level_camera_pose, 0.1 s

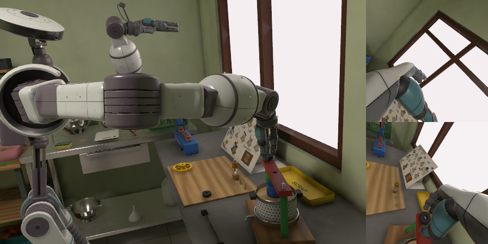R 263 412 990, 2 100 0, 51 -1 86, 43, tips 21 26 153, 34 89 154, 9 89 154. L -54 -89 1429, 92 17 -36, -36 -3 -93, 119, tips 21 14 152, 30 -130 154, 6 -130 154. Base. Camera 631, -3 26 97, 99 11 0
R566603497502600500551499586043t500500500i500500500m500500500 L486478607592517464464497407119t500500500i500500500m500500500 B500500500

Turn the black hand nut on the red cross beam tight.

R566603497501600500526500597043
